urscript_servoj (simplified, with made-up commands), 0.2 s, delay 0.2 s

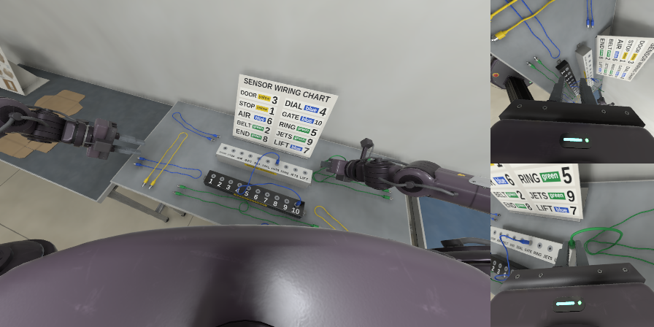R joints -3 97 -37 124 -11 -16 -68, 438 -319 145, 59 22 -78, -1 -96 -28, 12. L joints 53 91 -62 99 -58 37 -36, 445 365 249, 22 -65 -73, 55 -53 65, 28. Torso joints 874. Base. Head 0 60. Camera 120 1 708, 50 0 -87, 0 -100 0
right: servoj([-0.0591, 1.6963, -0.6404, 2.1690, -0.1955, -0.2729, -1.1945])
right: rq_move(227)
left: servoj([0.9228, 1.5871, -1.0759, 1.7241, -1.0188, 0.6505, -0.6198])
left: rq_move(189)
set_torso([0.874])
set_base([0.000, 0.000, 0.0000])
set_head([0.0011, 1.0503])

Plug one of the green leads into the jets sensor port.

right: servoj([-0.0732, 1.5078, -0.6143, 2.1730, -0.2030, -0.3156, -1.7306])
right: rq_move(255)
set_base([0.000, 0.000, -0.0001])
set_head([-0.0008, 1.0501])
